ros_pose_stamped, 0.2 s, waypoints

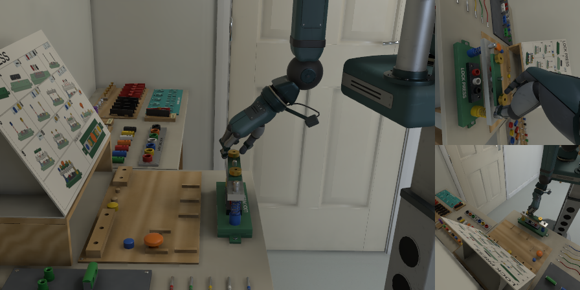R 181 417 125, 46 14 -88, -30 95 0, 20, tips 15 22 124, 16 71 125, 6 44 74. Base. Camera -808 759 558, 89 -27 -37, -28 -96 3
pose: {position: {x: 0.1813, y: 0.4172, z: 0.1251}, orientation: {x: -0.149, y: 0.958, z: 0.038, w: 0.243}}
gripper: {position: 0.0204}
thumb: {thumb_x: 0.0152, thumb_y: 0.0221, thumb_z: 0.1242}
index: {index_x: 0.0156, index_y: 0.0712, index_z: 0.1253}
middle: {middle_x: 0.0064, middle_y: 0.0438, middle_z: 0.0738}
base: {forward: 0.0000, left: 0.0000, turn_left: 0.000}

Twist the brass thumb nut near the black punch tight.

pose: {position: {x: 0.1823, y: 0.4165, z: 0.1260}, orientation: {x: -0.149, y: 0.958, z: 0.038, w: 0.243}}
gripper: {position: 0.0146}
thumb: {thumb_x: 0.0152, thumb_y: 0.0261, thumb_z: 0.1242}
index: {index_x: 0.0156, index_y: 0.0672, index_z: 0.1253}
middle: {middle_x: 0.0064, middle_y: 0.0439, middle_z: 0.0740}
base: {forward: -0.0001, left: 0.0000, turn_left: 0.000}
